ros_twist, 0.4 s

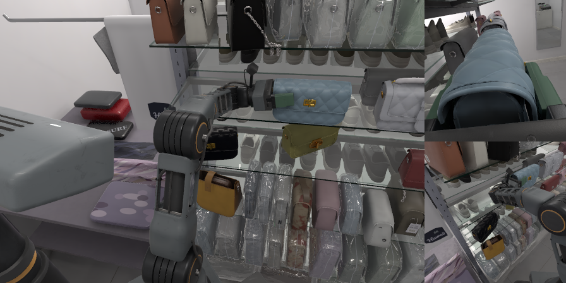R 237 -496 326, -70 -70 16, -71 70 0, 63. Camera -305 42 781, 69 -34 -64, -51 -86 -9

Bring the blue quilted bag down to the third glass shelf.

twist: {linear: {x: 0.000, y: -0.001, z: 0.024}, angular: {x: -0.02, y: 0.02, z: 0.00}}
gripper: {position: 0.053}
